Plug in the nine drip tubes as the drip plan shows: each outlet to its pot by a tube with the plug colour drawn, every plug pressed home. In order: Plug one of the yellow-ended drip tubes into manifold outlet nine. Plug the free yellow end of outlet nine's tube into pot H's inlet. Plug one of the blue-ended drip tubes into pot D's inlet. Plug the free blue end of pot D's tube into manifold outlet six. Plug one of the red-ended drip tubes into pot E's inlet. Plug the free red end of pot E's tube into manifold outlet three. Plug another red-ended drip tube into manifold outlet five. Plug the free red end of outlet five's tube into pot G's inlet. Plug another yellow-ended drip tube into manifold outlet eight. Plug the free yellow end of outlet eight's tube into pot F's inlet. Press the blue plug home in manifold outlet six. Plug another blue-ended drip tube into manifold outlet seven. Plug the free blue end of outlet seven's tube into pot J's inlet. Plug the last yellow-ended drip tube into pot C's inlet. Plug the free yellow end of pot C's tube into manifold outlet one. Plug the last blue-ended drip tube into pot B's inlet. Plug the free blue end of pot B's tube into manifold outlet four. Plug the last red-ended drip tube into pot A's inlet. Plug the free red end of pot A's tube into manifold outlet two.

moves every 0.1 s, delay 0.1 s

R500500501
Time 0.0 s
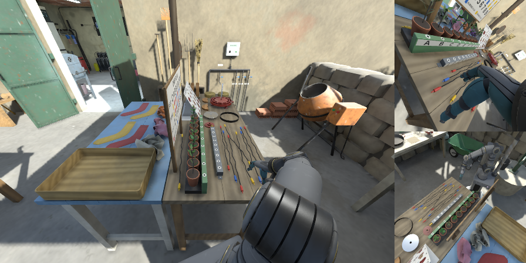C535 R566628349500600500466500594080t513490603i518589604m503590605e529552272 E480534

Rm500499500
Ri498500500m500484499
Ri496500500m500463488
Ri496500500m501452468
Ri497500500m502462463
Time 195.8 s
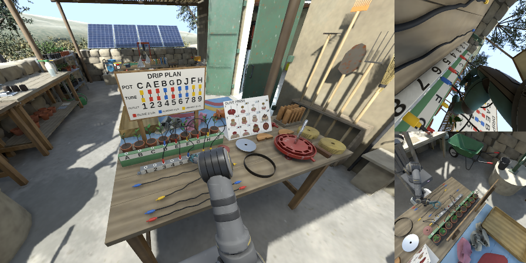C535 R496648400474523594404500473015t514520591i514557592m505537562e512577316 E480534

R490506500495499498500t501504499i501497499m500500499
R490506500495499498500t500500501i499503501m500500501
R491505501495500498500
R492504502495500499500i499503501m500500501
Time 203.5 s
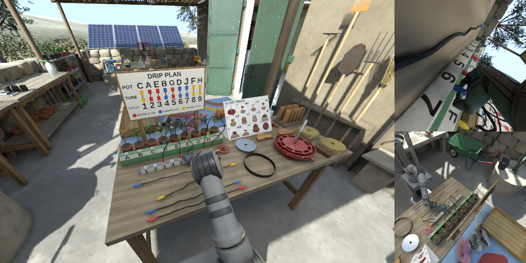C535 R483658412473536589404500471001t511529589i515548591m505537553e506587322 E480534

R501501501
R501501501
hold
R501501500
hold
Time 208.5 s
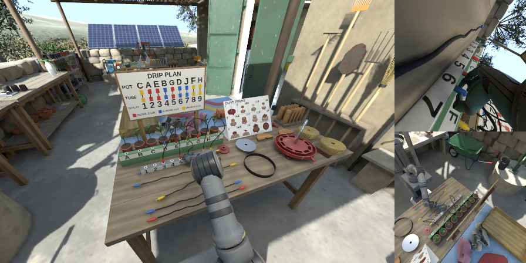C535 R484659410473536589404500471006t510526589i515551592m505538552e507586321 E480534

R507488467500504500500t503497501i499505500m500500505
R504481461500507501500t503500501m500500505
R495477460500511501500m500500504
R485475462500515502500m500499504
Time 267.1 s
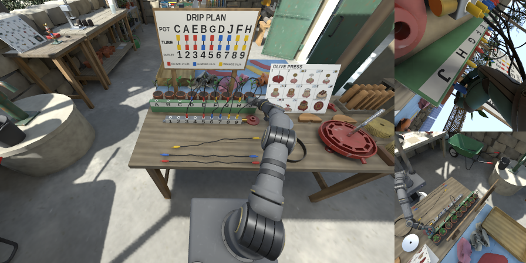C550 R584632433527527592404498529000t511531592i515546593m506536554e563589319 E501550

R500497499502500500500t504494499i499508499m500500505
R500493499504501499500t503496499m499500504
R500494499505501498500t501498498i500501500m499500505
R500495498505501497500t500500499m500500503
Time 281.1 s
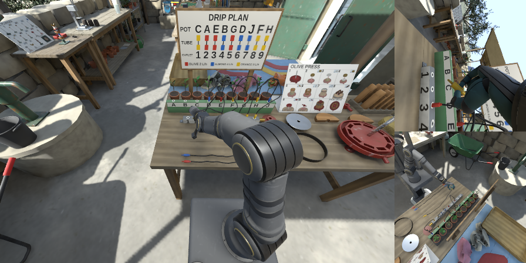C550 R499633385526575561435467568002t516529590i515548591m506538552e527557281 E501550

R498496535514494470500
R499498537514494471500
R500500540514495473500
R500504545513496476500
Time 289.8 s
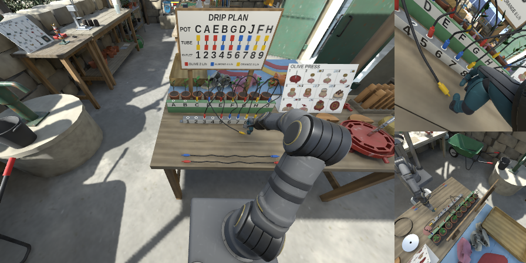C550 R571659379491600501515500599012t514522591i514556591m506537562e559565291 E501550

hold
R495503502
R489506503500501499500
R483511504500501498500
R481515504
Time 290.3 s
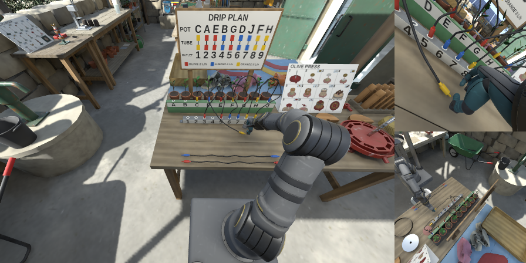C550 R570659379491600501516500599012t514522591i514556591m506537562e558565292 E501550

R485517503
R491517502
R496516501
R498513500
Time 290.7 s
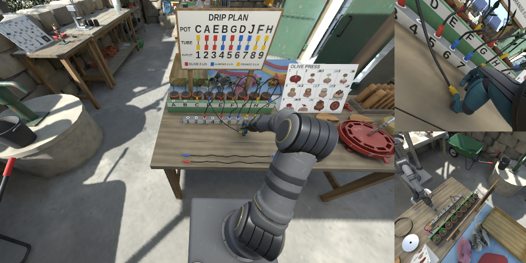C550 R565664380493600501516500599012t514522591i514556591m506537562e556566295 E501550

R499509500
hold
hold
hold
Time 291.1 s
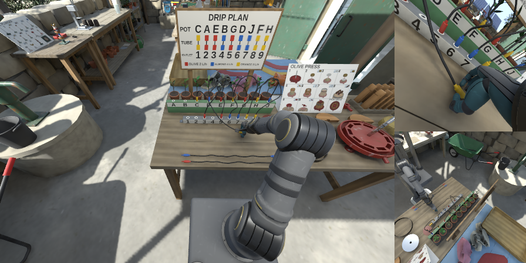C550 R564668380493600501516500599012t514522591i514556591m506537562e557568297 E501550

hold
Rt501505500i501495500
hold
R501501500
Ri500495500
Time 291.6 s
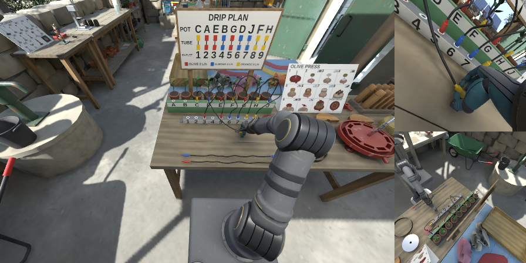C550 R564668380493600501516500599006t515526591i515552591m506537562e557568297 E501550

Ri500495500
Rt500501500
Rt500503497i501496497m500500499
Rt501510494i502491494m500500497
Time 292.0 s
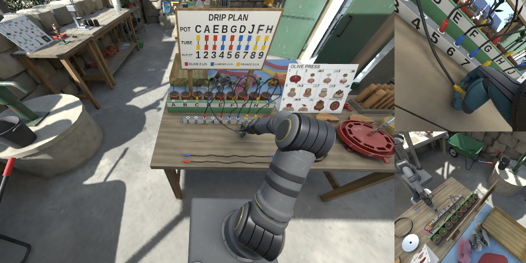C550 R564668380493600501516500599004t515526591i515549592m506537562e557568297 E501550

Rt502515491i503487491
Rm500500497
R500496500501502500500t502515493i503486492m500500497
R500491500502503500500
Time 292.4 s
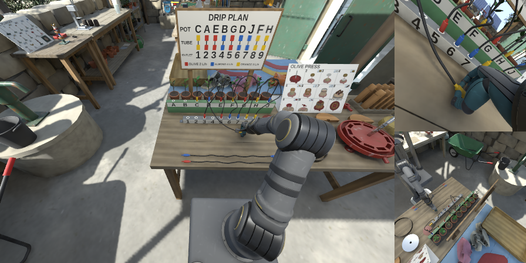C550 R564668380493600501516500599001t515529589i515548591m506537559e557568297 E501550

R498482500504507501500m500500497
R495472500507511502500i503485491
R486466501510515505500
R472464502513518508500m500500498
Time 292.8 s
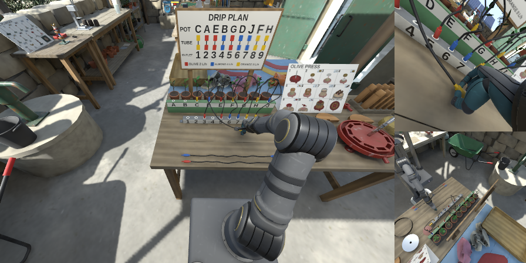C550 R563662380492599507524495597001t515529589i516548591m506537556e555565294 E501550

R457468504515520512500
R444472506516521516500
R436475507517521519500i503485490m500501498
R432477508518520521500e485495493
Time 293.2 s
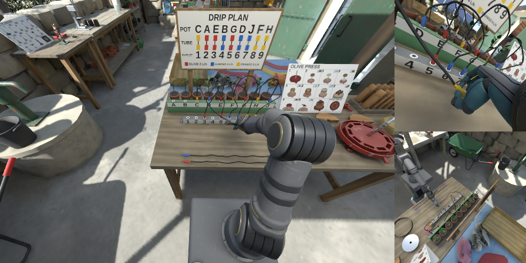C550 R550652382482595525545485588001t515529589i516548591m506537554e547560289 E501550

R430479508518519522500
R429481508518518522500
R427484508517516523500
R424488509517515523500
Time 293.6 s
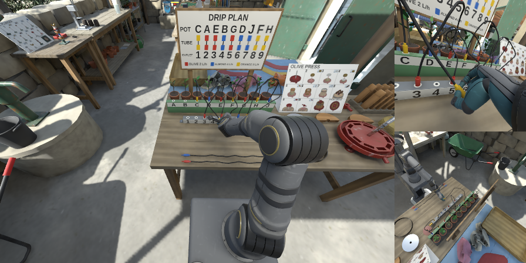C550 R528645385469582547566483573001t515529589i515548591m506538552e542559287 E501550

R422491510517514524500
R421494510518513524500
R422496511518513524500
R425498513519513524500
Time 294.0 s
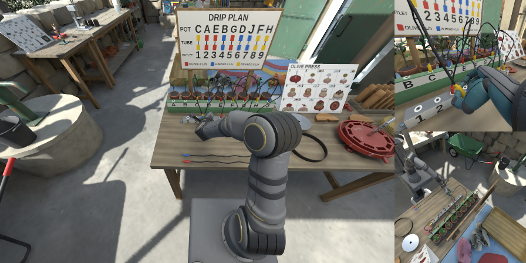C550 R503642389459563566580489559001t515529589i515548591m506538552e536563294 E501550

R437503517519513522500
R454510524519513518500
R473518530517513514500
R490524535516513511500
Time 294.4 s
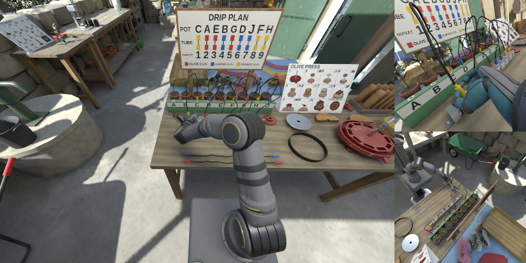C550 R484642396459538582589498546001t515529589i515548591m506538552e527574306 E501550

R500524534513511508500
R504520528510509506500
R504513519507506503500
R503508510
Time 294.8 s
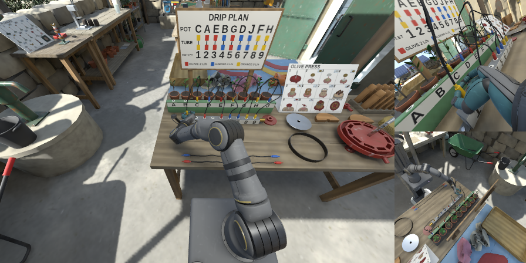C550 R483649406466523591594500535001t515529589i515548591m506538552e520589314 E501550

hold
hold
hold
hold
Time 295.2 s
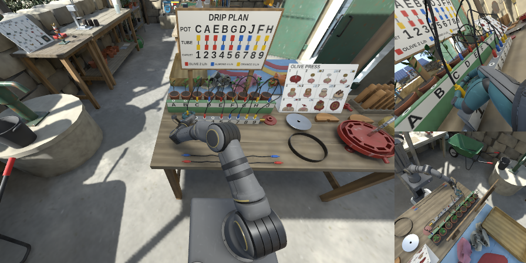C550 R483650408468521592594500533001t515529589i515548591m506538552e519593316 E501550

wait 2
R501500500501500501500
R502502500505500504500
R502505500507500505500
R502507500507500504500
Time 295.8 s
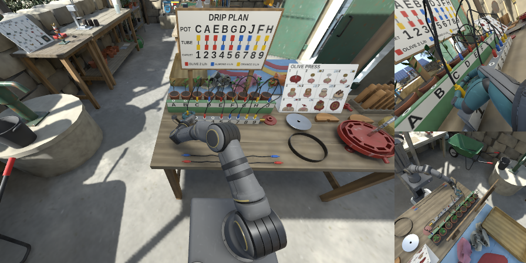C550 R483650408468519593594500533001t515529589i515548591m506538552e519593316 E501550

R502507500
R501507500
R501507499t502514494i504485489
R500507499
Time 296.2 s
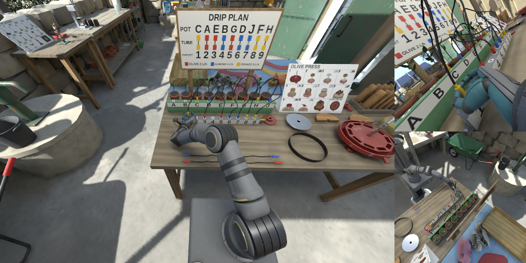C550 R484652408467513594594502533001t515529589i515548591m506538552e518596317 E501550

R501506500
R501505500
hold
hold
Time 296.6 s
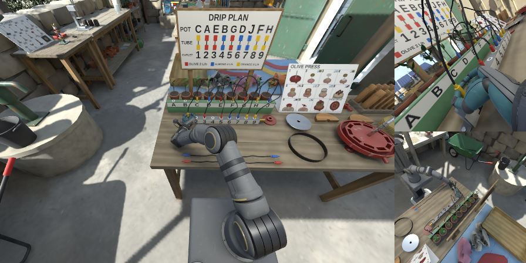C550 R484654408467512594594502533001t515529590i515548591m506538552e517598317 E501550

hold
hold
R500502500
R500504500
R500505499
